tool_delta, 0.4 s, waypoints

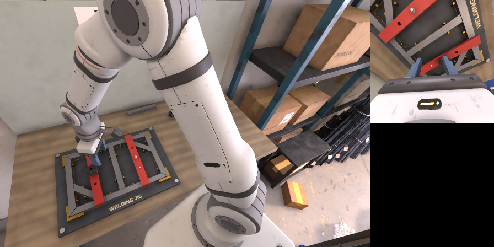R -243 576 350, 0 100 0, 0 0 -100, 55. Base. Camera 671, 8 73 68, 99 -12 0

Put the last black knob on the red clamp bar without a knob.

R590379498500500447501 B500500500
